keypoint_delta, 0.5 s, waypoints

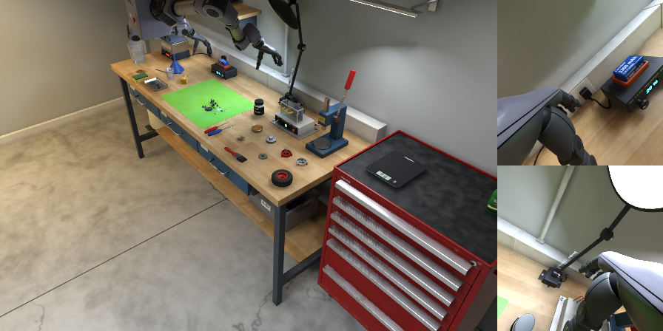R 78 842 1939, 0 100 0, 89 0 45, 96, tips 15 -12 123, 26 105 124, 5 106 125, -16 106 122, -40 102 103. L -354 1029 2623, 0 100 0, -89 0 -45, 96, tips 15 12 123, 26 -105 124, 5 -106 125, -16 -106 122, -40 -102 103. Base. Camera 1152, -2 61 79, 100 3 0

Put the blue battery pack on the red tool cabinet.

R500500501500500499500500499 L500500501500499499500499499 B478497436
